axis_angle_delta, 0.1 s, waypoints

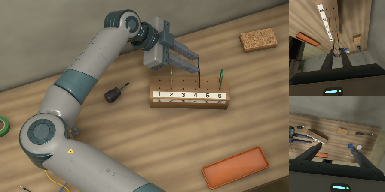R 633 -130 435, 0 0 -100, 0 -100 0, 128. L 582 92 213, -25 -65 -71, 93 -37 1, 29. Camera 12 387 1381, 40 -11 -91, -32 -95 -3

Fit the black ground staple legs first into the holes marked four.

right position: -0.1 0.0 0.0; rotation: -0.45 -0.89 0.09 0.1
left position: 0.0 0.0 0.1; rotation: 0.94 -0.33 0.08 2.7; gripper: 2.5
